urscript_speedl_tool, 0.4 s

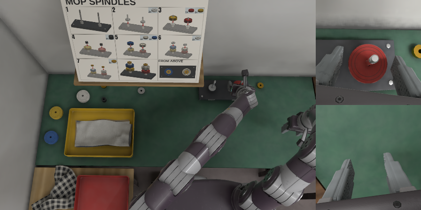R 544 1156 281, 0 100 -1, -98 0 19, 49. L 369 1225 511, 11 80 59, 98 0 -19, 78. Base. Camera 1287, 0 95 32, 100 1 0

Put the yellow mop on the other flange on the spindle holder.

speedl(in_tool([0.000, 0.000, 0.000, 0.00, 0.00, 0.00]), a=5) # right
rq_move(121) # right
speedl(in_tool([-0.011, -0.001, -0.013, 0.00, 0.00, 0.00]), a=5) # left
rq_move(42) # left
set_base([0.000, 0.000, 0.000])
